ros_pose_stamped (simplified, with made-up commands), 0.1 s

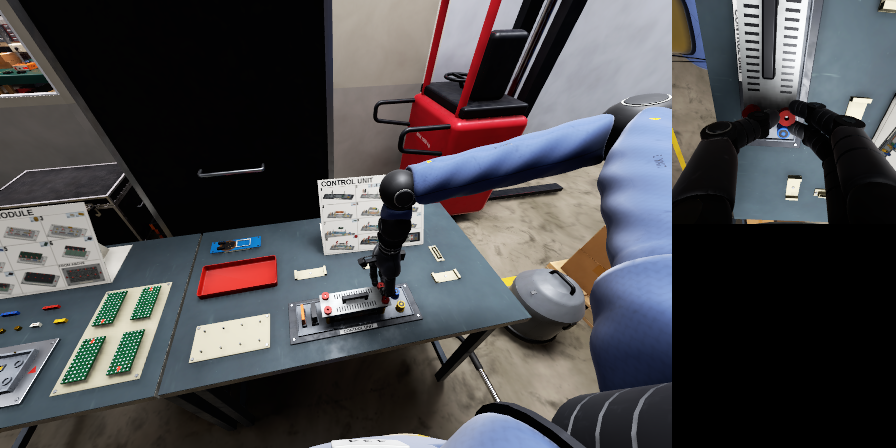R 538 -250 103, 1 0 -100, 100 0 1, 10, tips 0 -17 176, 15 15 177, -15 16 178. Base. Head -12 43. Camera 137 -24 781, 71 -14 -68, -20 -98 0
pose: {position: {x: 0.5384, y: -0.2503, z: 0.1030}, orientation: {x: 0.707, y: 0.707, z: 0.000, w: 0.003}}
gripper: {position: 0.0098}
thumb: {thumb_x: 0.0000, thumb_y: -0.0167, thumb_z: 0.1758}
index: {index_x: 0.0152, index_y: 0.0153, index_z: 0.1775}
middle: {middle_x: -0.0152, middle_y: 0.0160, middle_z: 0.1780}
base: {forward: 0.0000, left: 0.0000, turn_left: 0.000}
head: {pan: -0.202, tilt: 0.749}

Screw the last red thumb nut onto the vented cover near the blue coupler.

pose: {position: {x: 0.5384, y: -0.2512, z: 0.1027}, orientation: {x: 0.707, y: 0.707, z: 0.000, w: 0.002}}
gripper: {position: 0.0000}
thumb: {thumb_x: 0.0000, thumb_y: -0.0042, thumb_z: 0.1707}
index: {index_x: 0.0152, index_y: 0.0077, index_z: 0.1748}
middle: {middle_x: -0.0152, middle_y: 0.0064, middle_z: 0.1746}
head: {pan: -0.204, tilt: 0.750}
